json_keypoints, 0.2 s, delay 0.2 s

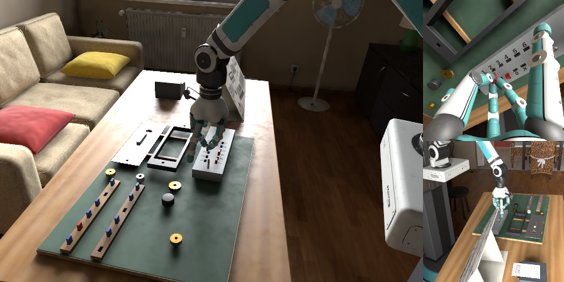R 589 -102 89, -1 0 -100, -98 -19 1, 3, tips 0 -9 146, 100 -32 140, 6 7 148, -6 8 147, -89 -29 145. Base. Camera 300 638 591, 30 -79 -53, -92 -38 5
{"arm": {"points": [590.2, -101.9, 209.3, 600.5, -99.8, 89.3, 578.1, -104.1, 89.4], "thumb": [0.0, -8.8, 146.2], "index": [99.8, -32.5, 140.1], "middle": [5.8, 7.3, 147.7], "ring": [-6.4, 7.9, 147.5], "little": [-88.7, -28.7, 145.0]}, "base": [0.0, 0.0, 0.000]}

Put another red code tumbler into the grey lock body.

{"arm": {"points": [590.6, -99.5, 195.8, 599.9, -98.8, 75.8, 580.0, -100.8, 75.9], "thumb": [0.0, 3.5, 138.8], "index": [99.6, -32.4, 140.6], "middle": [-4.1, -4.7, 138.6], "ring": [2.4, -1.3, 140.4], "little": [-89.6, -28.7, 145.1]}}
